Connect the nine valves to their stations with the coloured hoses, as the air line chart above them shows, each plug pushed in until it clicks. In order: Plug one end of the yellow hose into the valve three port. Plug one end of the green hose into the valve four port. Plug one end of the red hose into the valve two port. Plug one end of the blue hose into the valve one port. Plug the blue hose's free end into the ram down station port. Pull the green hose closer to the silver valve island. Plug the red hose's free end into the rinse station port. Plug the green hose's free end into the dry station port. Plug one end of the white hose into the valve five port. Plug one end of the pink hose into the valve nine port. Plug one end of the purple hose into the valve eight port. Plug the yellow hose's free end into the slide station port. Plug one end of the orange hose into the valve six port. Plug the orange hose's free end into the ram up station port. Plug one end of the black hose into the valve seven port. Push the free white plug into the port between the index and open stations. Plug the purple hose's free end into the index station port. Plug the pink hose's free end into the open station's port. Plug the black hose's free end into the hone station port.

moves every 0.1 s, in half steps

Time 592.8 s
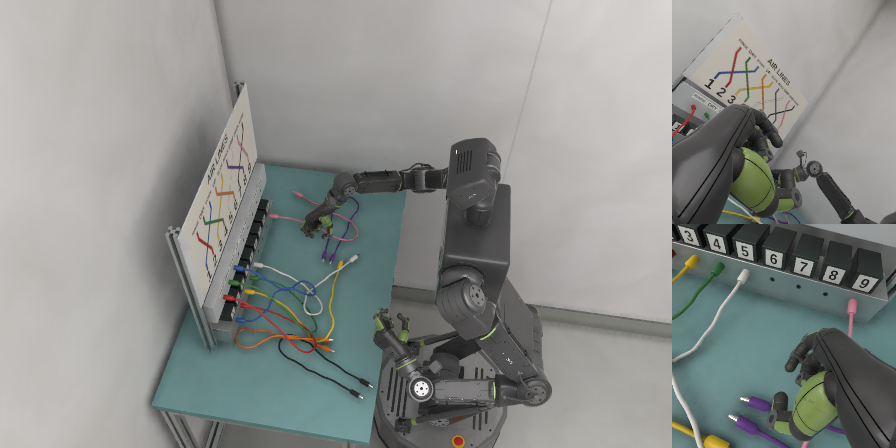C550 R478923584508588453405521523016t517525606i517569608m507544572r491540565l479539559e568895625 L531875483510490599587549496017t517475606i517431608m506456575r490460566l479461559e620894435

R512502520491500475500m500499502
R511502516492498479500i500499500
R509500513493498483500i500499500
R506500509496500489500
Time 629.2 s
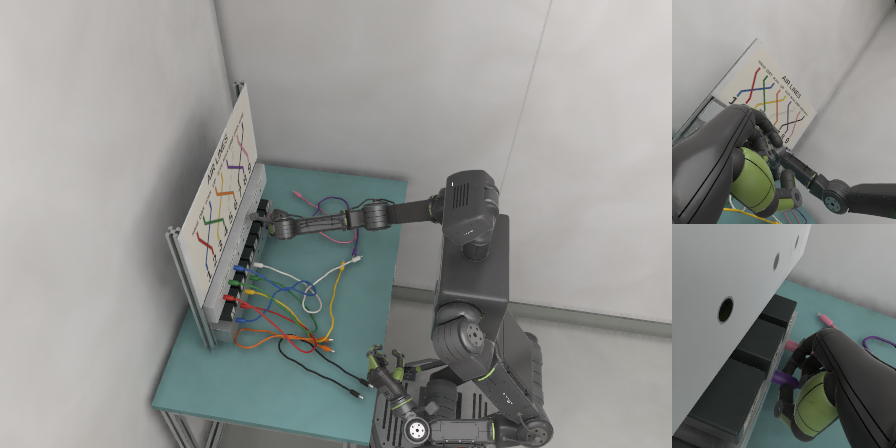C550 R435929599461591514517492598001t515537604i518560608m506546562r490543556l478542551e525883574 L525875455509490599587549497017t517475606i517431608m506456575r490460566l479461559e615894408

R506498501503498506500
R506498501
R506498499500500502500t505519488i505476484
Ri505477485
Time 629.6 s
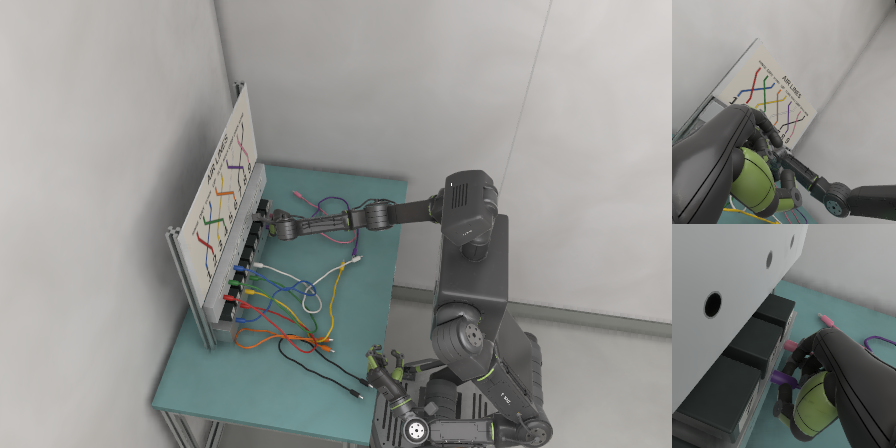C550 R435929599459590515517491598001t516537605i518559608m506546562r490543556l478542551e527885576 L525875455509490599587549496017t517475606i517431608m506456575r490460566l479461559e615894408

Rt504521486i505476483
Rt505524483i506474480
R506498501t503519488i504479486
Rt501507496i501492496
Rt500499500i500501500
Rt500497500i499503500
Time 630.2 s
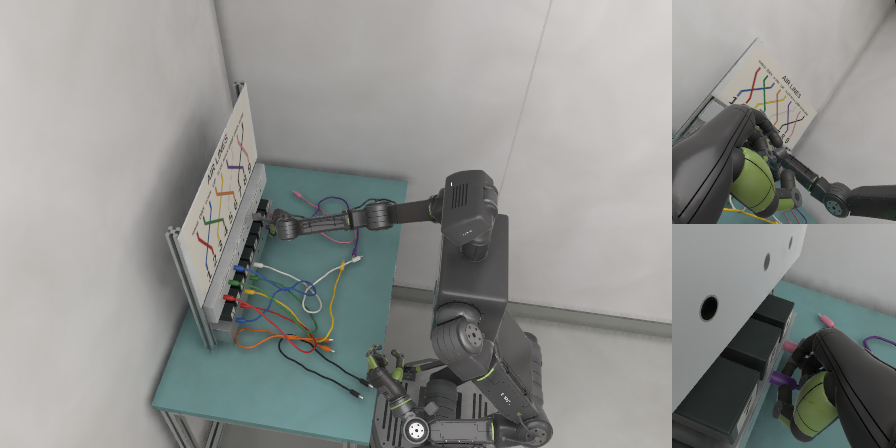C550 R435928599459590515517492598002t515536605i518559609m506546562r490543556l478542551e527885576 L525875455510490599587549496017t517475606i517431608m506456575r490460566l479461559e615894408

Rt500495500i500505499
Rt500488500i499510498m500499505r500498504l501498504
Rt501488501m500499506r500499504l500499503
Rt501494501i499505499m500498508r500498507l501498506
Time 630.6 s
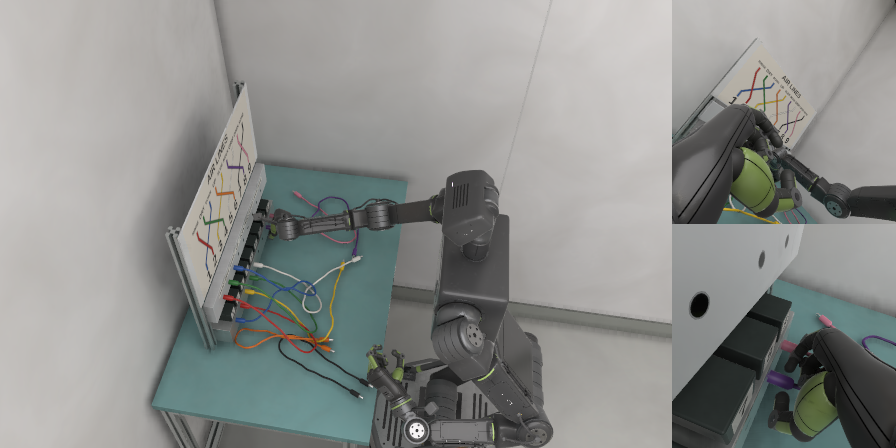C550 R436929599459590515517491598014t516527605i517567608m506545565r490542558l478540552e528885576 L525875455510490599587549496017t517475606i517431608m506456575r490460566l479461559e615894407

Rt501500501i499500500m500499507l500499503
Ri500499500r500500504l500500502
Rm500500503r500500502l500500502
Rm500500502r500500502l501499502
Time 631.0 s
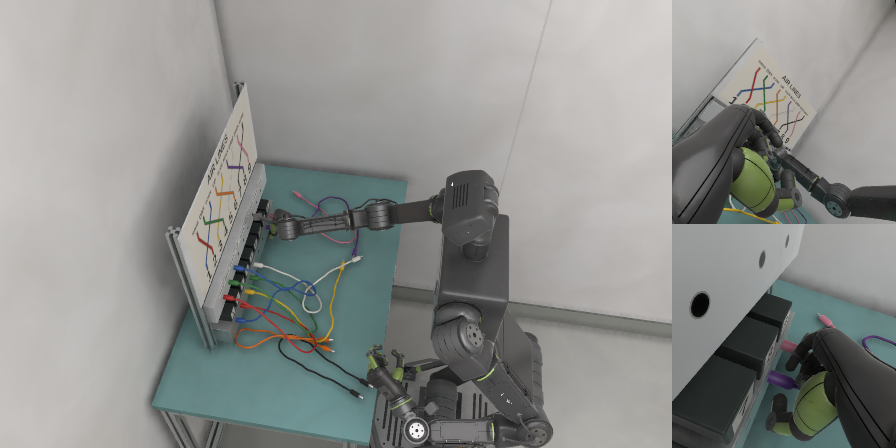C550 R436929599459590515517491598017t517524607i517570607m506543573r490541564l478539557e528885576 L525875455510490599587549496017t517475606i517431608m506456575r490460566l479461559e615894407

R502496500500498500500l501499503
R504488499502492498500r500500502
R508478499505486495500
R514470497508480490500
